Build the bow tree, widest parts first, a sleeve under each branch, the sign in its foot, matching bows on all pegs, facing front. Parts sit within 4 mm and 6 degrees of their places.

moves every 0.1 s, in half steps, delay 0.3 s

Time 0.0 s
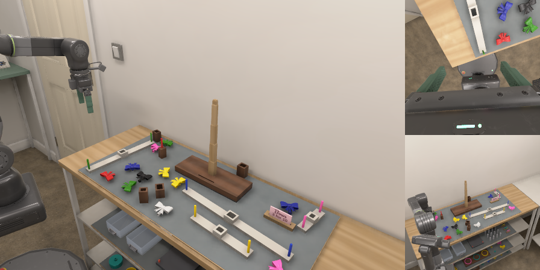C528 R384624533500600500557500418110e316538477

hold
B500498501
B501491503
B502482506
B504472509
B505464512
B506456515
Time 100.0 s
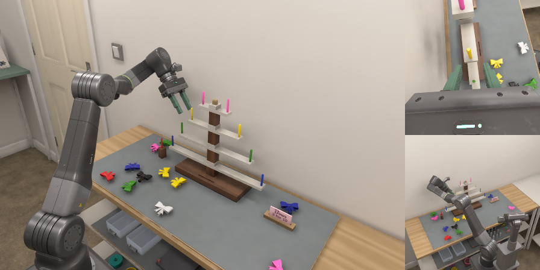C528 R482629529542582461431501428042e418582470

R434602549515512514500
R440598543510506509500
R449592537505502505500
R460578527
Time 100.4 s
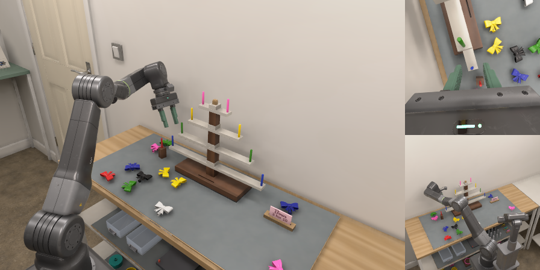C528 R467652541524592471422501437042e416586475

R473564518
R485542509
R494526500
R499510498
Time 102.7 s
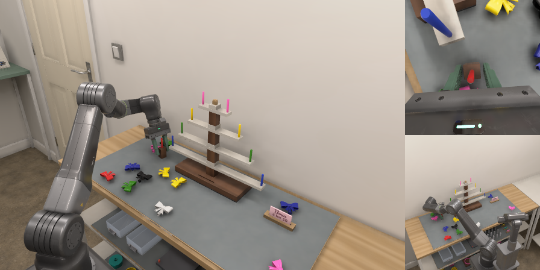C528 R458686546521594473422500438042e414594484

hold
hold
R500498498500500500479
hold
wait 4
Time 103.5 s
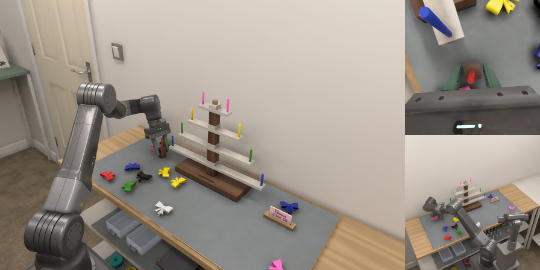C528 R458686546521594473422500438042e415594484

R500490498
R500476498502500500490
R500454492502498500500
R499434479500496500500
R500418461500488500500
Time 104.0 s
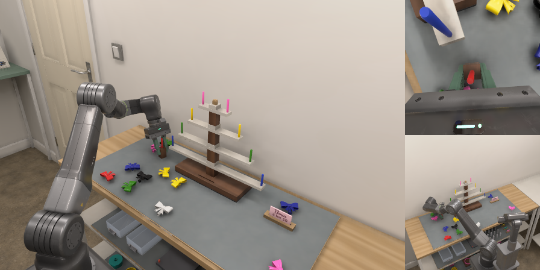C528 R458685546521594473422500438029e414593483

R503404441500478500500
R507396425500470500500
R512394420500462500500
R518396420498454500500
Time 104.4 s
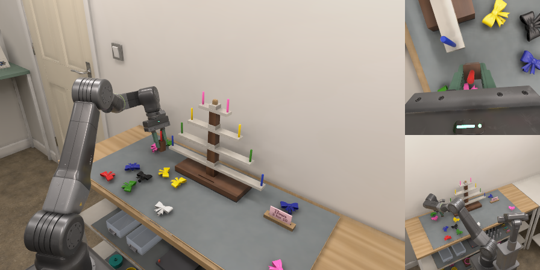C528 R458671541523594475426500433029e413582472

R523396419498446500500
R528396422500442500500
R535396426500440500500
R542400432498438500500
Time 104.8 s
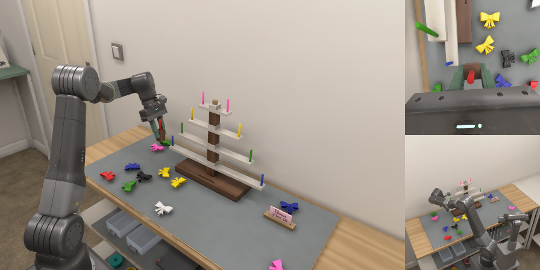C528 R461649525529594483450500414029e410568450

R546406441498438500500
R550412449500442500500
R556418456500444500500
R562424466500444500500
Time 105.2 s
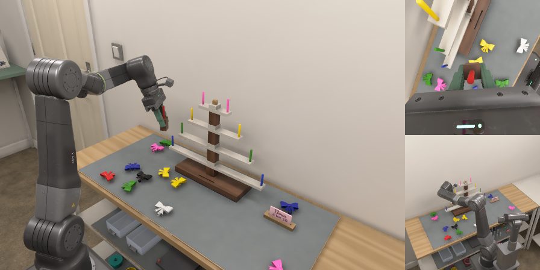C528 R469627510534594497493500400029e407560428

R568428474500444498500
R575432482500446498500
R585434489498448500500
R593444501498452500500
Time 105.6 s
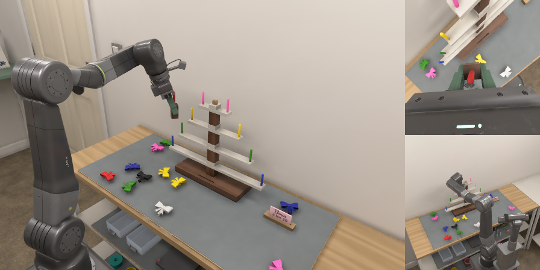C528 R482610501532594512534501406029e408559421

R594456511500456500500
R584470517500466498500
R572482518500476498500
R551494517500484498500
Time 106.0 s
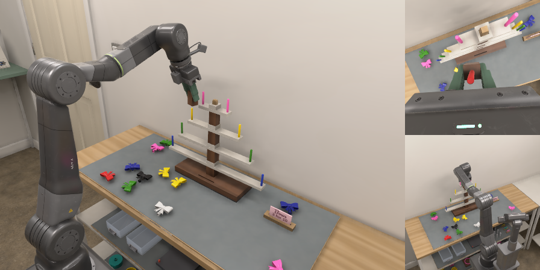C528 R498598500526594521563500422029e416560426

R532504512
R513506505500498500500
hold
hold
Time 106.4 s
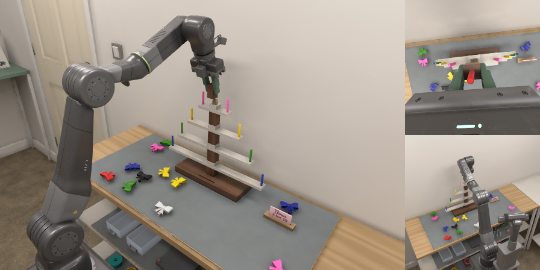C528 R513594504522594526577500436029e429566436

R498498500
hold
R498500500500500498500
R498500500503498497500
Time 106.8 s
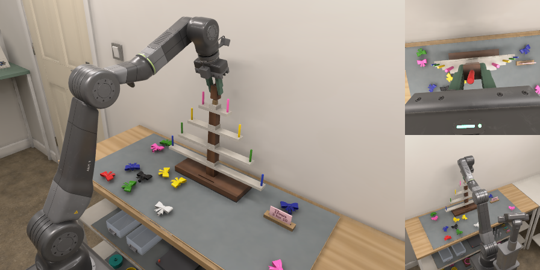C528 R515595505521594526577500437029e431567437

R496500499
R496504499
R498506500
R498506500
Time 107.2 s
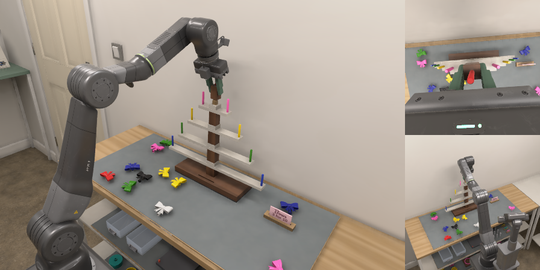C528 R515596505522593528578500437029e430567436

R499506498
R499508498
R499508498
R499510498
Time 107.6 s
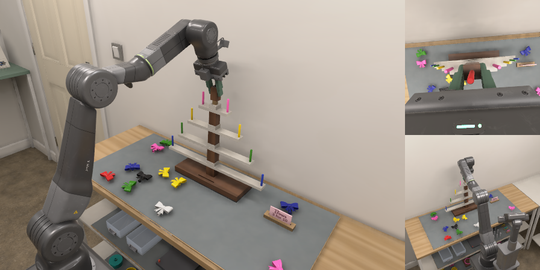C528 R515597505522593528578500437029e430566436

R499510498
R499510498
R499506498
hold
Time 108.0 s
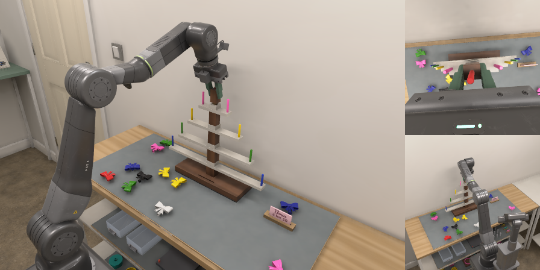C528 R515599505522593528578500437029e429566436

hold
hold
R500500498500500500510
R500500498500500500508
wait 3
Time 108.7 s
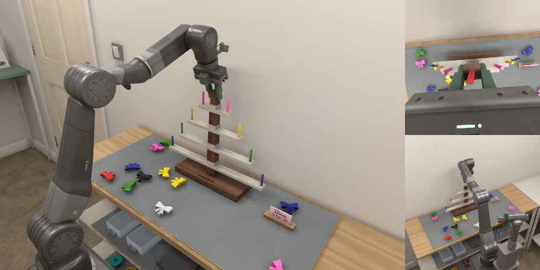C528 R515601505522594528578500437029e429566436

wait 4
R496498499
R494498500
hold
hold
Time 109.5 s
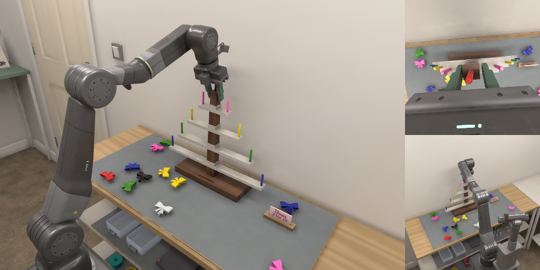C528 R515601505522594528578500437037e429566435

R499500498
hold
R499496498
R495482495
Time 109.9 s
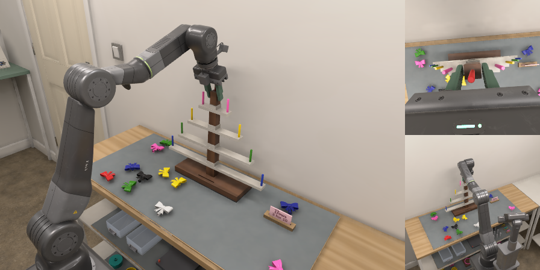C528 R515601505522594528578500437037e429566435

R490468489
R486456482
R486454474
R492476457
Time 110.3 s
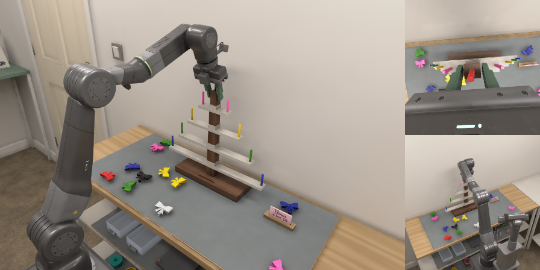C528 R514599505522593528578500437037e429566435

R502504436
R514536413
R525564399
R538584398
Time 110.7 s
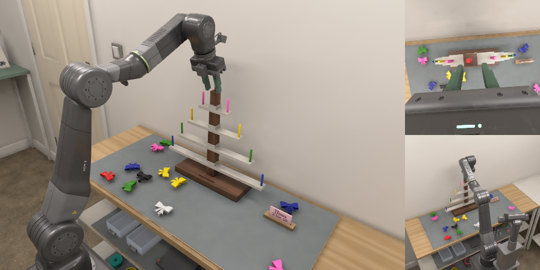C528 R513592499522593528578500437037e427564432

R547592405
R553596412
R560600418
R564602425498502500500
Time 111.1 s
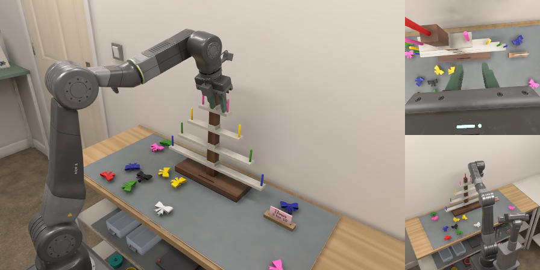C528 R519607477522593528578500437037e424561420

R569602431
R571602438
R577602441
R581602448498500500500
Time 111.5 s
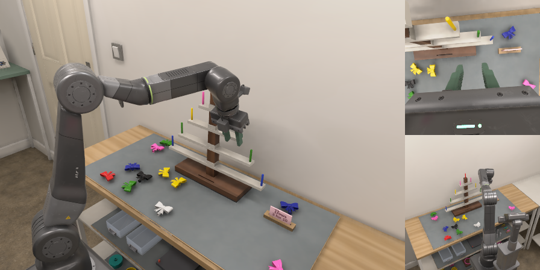C528 R533629461522594528578500437037e433563419

R582602453
R582598461
R579590466500500500500
R566578477
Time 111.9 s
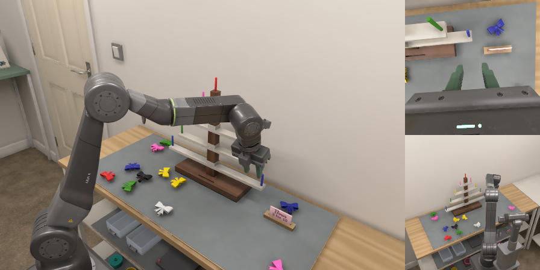C528 R548648450522594527578500437037e446569420

R551564484
R531542491
R516526496
R504510499
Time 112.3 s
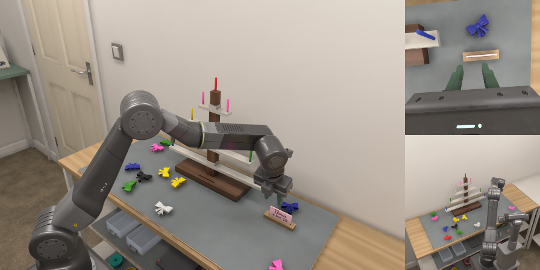C528 R565668443521594527578501437037e465581421

hold
hold
hold
hold
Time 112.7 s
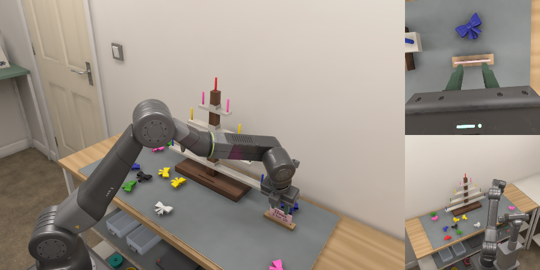C528 R570675442521594527578500437037e470586421

hold
R498496501
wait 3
R496498499500500500540
R496498499500500500540
R498498500500500500540
R498498500500500500540
R498498500500500500528
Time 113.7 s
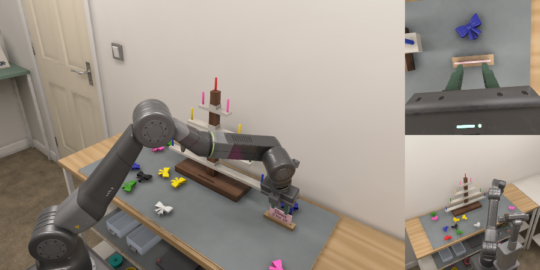C528 R570675442521594527578500437037e470585421

hold
hold
hold
R500506502
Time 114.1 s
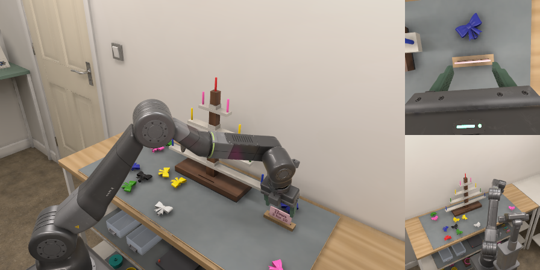C528 R570675442521594527578500437092e470586421

R502522507
R505536512
R507542512
R508534510
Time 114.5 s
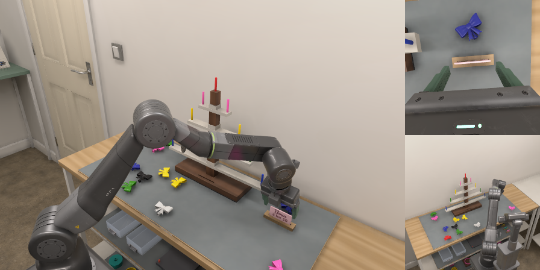C528 R570677442521594527578500437092e471587422

R504524507
R501510504
hold
hold
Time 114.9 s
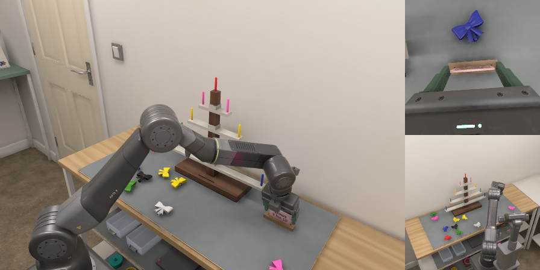C528 R572685444521594527578501437092e475590423

hold
R498498500500500500482
hold
hold
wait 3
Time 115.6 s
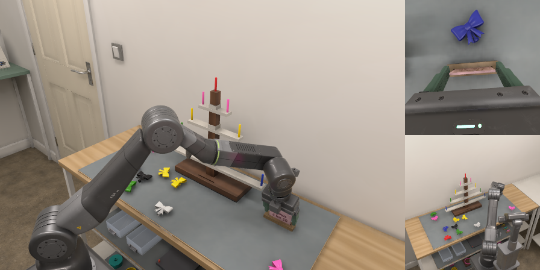C528 R572686445521594527578501437092e475591424

R496490501
R496474501500500500493
R493456504
R485444511
R462442529
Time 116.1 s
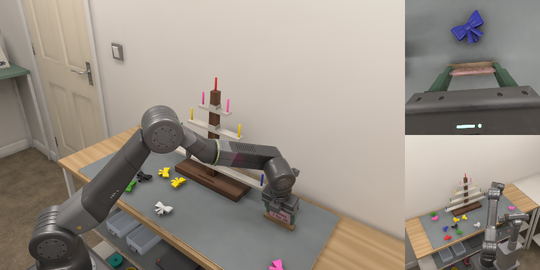C528 R572685445521594527578501437080e474590423

R432450555
R409462574
R396478585
R389490589500500500500
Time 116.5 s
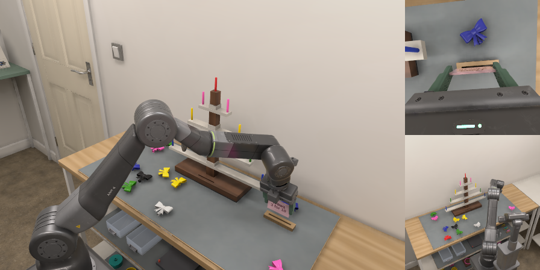C528 R567674449521594527578501437080e466583425

R388498591
R389502587
R394506587
R399510582
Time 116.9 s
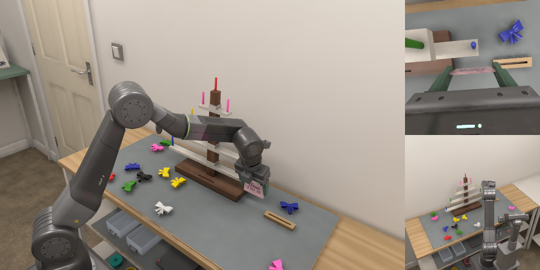C528 R545670468522594527578500437080e449573430

R404514577
R415516567
R428518556
R448520541
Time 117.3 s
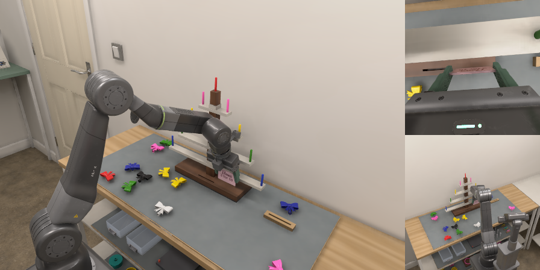C528 R523672486522594526578500437080e437569435

R469520525500500500500
R485514511
hold
hold
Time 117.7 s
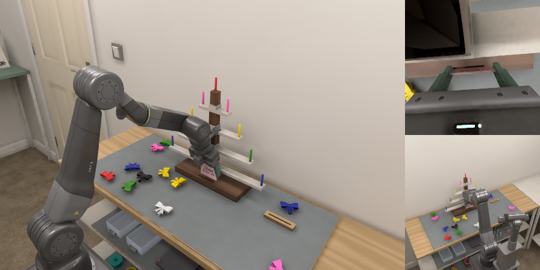C528 R509676497521594527578500437080e433569439

hold
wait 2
R500500498
hold
hold
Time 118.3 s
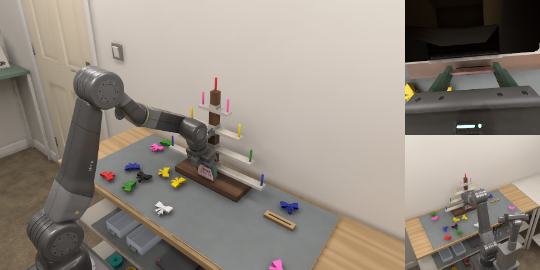C528 R508678497521594526578500437080e433569440

hold
R499498498499500498500
R499500498495500495500
R499502498495500495500
R498504500
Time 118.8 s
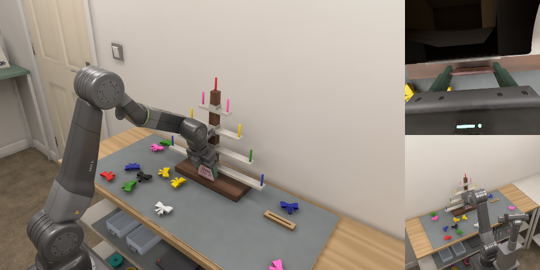C528 R509678497522594526578499437080e433569440

R499504498
R498502500
R500500500
R500500500
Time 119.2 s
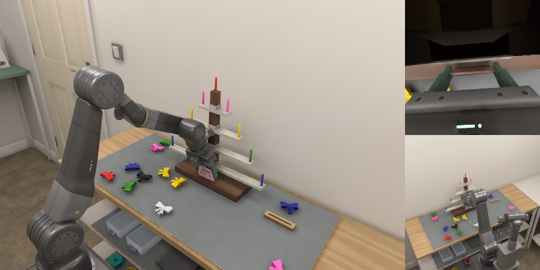C528 R509679497524594524578496437080e433569441

R498500500
R496500501
R496502499503500503500
R499502498505500505500
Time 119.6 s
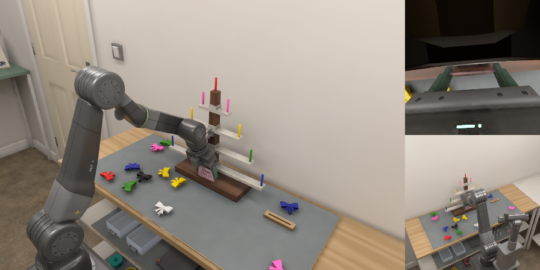C528 R509679497524594524578496437080e433569441

R500504498505500505500
R499508498
R499510498
R499510498
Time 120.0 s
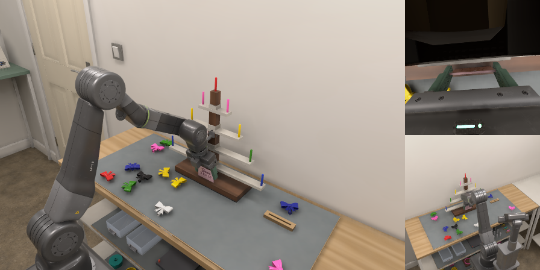C528 R509680497521594526578500437080e434570441

R499508498
hold
hold
hold
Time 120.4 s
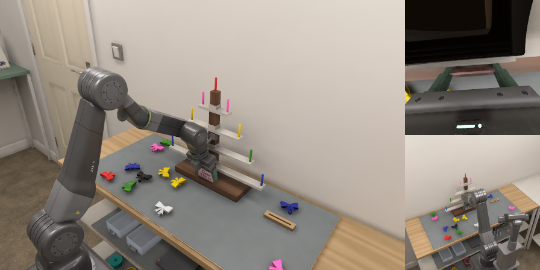C528 R509682497521594527578501437080e435570441

R498498500500500500510
R498498500500500500508
hold
hold
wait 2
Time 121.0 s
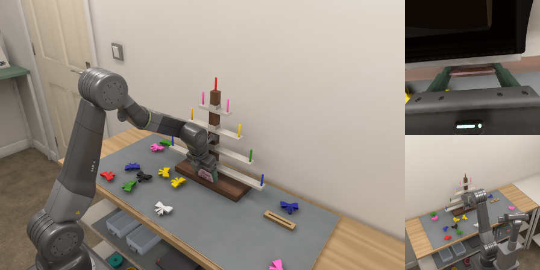C528 R508683497521594527578501437090e435570441

hold
hold
hold
R497484495
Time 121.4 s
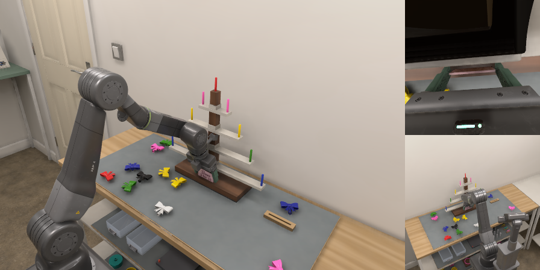C528 R508683497521594527578501437088e435570441

R492468490
R488452483
R486442474500504502500
R488438456501516504500
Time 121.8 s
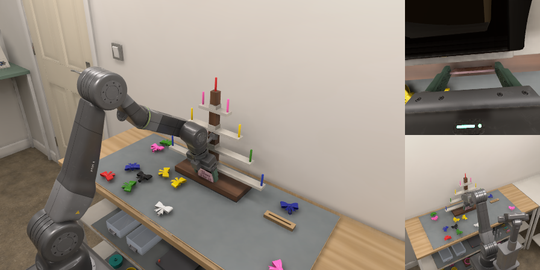C528 R508680496521594527578501437088e434569440

R494438434502530507500
R505442417505546512500
R518450405506562516500
R531464409508570518500
